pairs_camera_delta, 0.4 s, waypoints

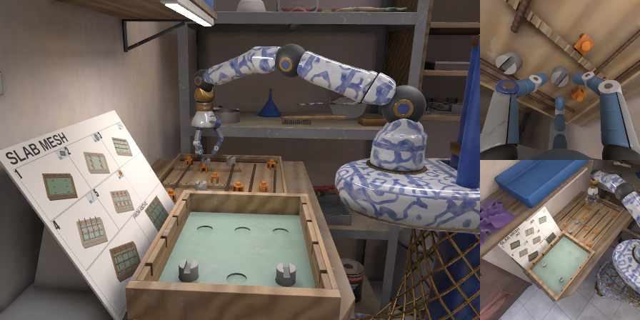R -125 -30 1355, -1 97 26, -100 1 -8, 44, tips 0 -31 146, 26 16 147, -26 15 147. Base. Camera 390, 1 -96 -26

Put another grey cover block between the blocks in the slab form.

position x=+0 y=+32 z=+8 rotation rx=+0.7 ry=+0.0 rz=+0.2 grip=-1 thumb thumb_x=+0 thumb_y=+0 thumb_z=+0 index index_x=-1 index_y=-1 index_z=+0 middle middle_x=+0 middle_y=+0 middle_z=+0
